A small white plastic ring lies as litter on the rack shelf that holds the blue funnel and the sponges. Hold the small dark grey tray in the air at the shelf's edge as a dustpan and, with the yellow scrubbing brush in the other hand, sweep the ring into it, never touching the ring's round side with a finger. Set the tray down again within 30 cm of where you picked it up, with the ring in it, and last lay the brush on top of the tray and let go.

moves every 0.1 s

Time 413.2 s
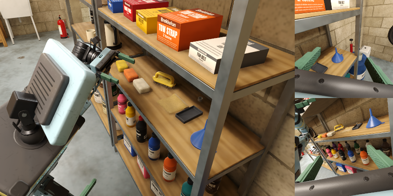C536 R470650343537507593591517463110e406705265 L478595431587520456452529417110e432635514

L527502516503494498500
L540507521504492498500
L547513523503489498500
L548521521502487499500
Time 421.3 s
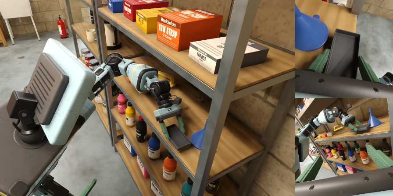C536 R470650343537507593591517463110e406705265 L529664412531574441411500454070e457620498

L500515500500499499500e501508502
L500512500
L500507500
hold
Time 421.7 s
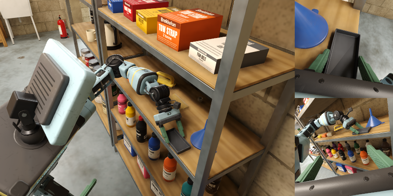C536 R470650343537507593591517463110e406705265 L529669412532574441412500453070e457623499

hold
L500501500501501500516
hold
L500501500
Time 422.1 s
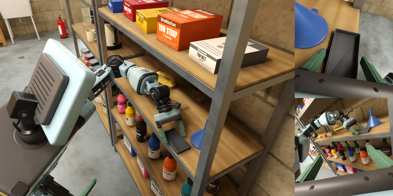C536 R470650343537507593591517463110e406705265 L529670412531574441411500454086e458622499

hold
hold
hold
R506497505499501502460 L497488506
R512494510498502503460 L494475512500499500500
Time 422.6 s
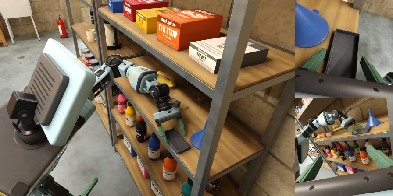C536 R471649344538508592590518462110e408704265 L529666414531574441411501454086e457622499

R518490516497504504460 L492468523500498500500
R523488519496505506500 L490468533500498499464
R526487521495505507500 L492477543500497497500
R527488522494506507460 L493489551501496496500
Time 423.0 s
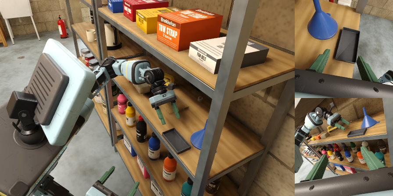C536 R480644351542516589587523455081e421696268 L525655426535573442413503451067e448628507

R528489522494507507460 L494495554502495496500
R529490521494507507465 L494495554502495496500
R529492521494507506500 L495495554502495496500
R530494521493507506500 L495496555502495495500
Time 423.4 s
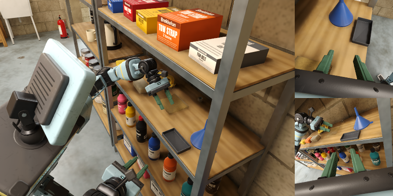C536 R494640362549530582578527444032e436684275 L523652452545572447418510444050e439647512

R530496521493508506500 L494496555502495495500e486534502
R530497521493508506500 L494496555502495496500e487526501
R531500521492508505500 L494495555502495496500
R531503521491509504500 L494495555502495496500
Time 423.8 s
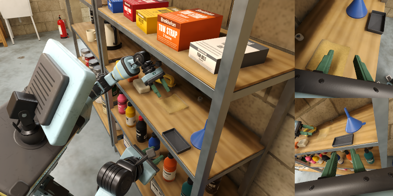C536 R508639371555544571568526432032e447672284 L520650476553569451423517439050e433660513

R530506521491509504500 L494495555502495496500
R529508521491509503500 L494495554502494495500
R529510521491508502500 L495494554502494495500
R527512522490508501500 L495495555501495496500
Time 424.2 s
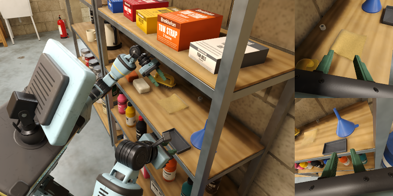C536 R521643380561555557558519421032e453662296 L518648499562566457429523434050e431666512

R526515522490508500500 L494495555501495496500
R524516523490508499500 L493495555502495495500
R521516523491507498500 L494494554502495495500
R517515522492505497500 L495494552502495496500
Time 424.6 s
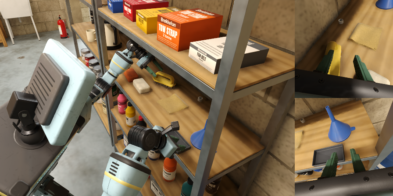C536 R531650390567561542549506413032e456654309 L516646523569562462435529429050e431665513

R513513518494503497500e501491520 L495495543502496497500
R509509513496502497500e501489512 L496496531502497497500
R504504506e501491504 L499497516
Re500498500 L500499506
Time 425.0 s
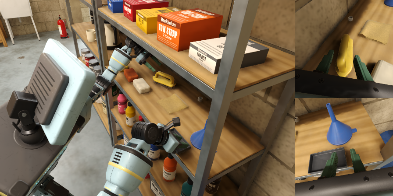C536 R534653395570561537546500411032e456650315 L515645534572560466439532428050e432661513

R500501499500500500500 L500500501500499500500
hold
R500500501
R500501501 L502501499
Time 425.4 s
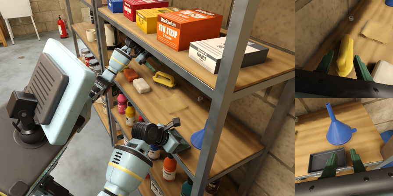C536 R534653395570561537546500411032e456650315 L515645534572560466439532427050e432661513

R500506501 L508506496
R500513502 L514512493
R501520504 L520517491500501500500
R501524505 L523520490
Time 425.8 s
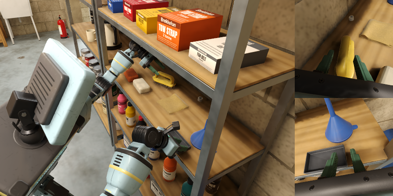C536 R534660396570561537546500411032e456653315 L521650531572560465439532428050e432663513

R502521504500499500500 L521518491
R503516503 L517514492
R504513503 L514511493
R504510503 L511509495
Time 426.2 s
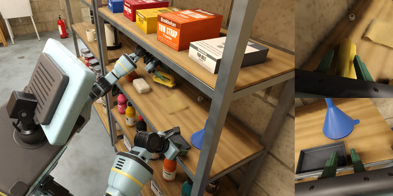C536 R536666398570561537547500412032e455657316 L529657527572560465438532428050e432663513

R503506501 L506505498
hold
hold
R499500500500500500468 L500500500501500500460
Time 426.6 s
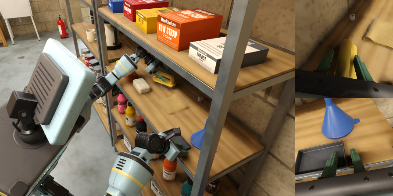C536 R536667398570561537547500412030e455658317 L529657527572560466439532428049e433663512

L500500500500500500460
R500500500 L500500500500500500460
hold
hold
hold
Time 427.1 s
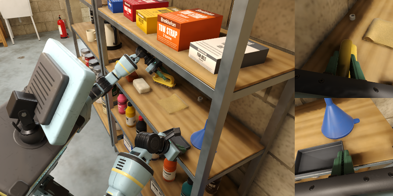C536 R536667398570561537547500412003e455658317 L530657527572560466439533428026e433663512

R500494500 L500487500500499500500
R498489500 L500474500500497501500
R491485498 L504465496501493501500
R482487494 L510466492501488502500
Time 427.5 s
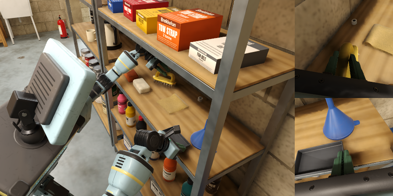C536 R534664397569562537547499412002e456656316 L530648526573561470442532425027e434658513

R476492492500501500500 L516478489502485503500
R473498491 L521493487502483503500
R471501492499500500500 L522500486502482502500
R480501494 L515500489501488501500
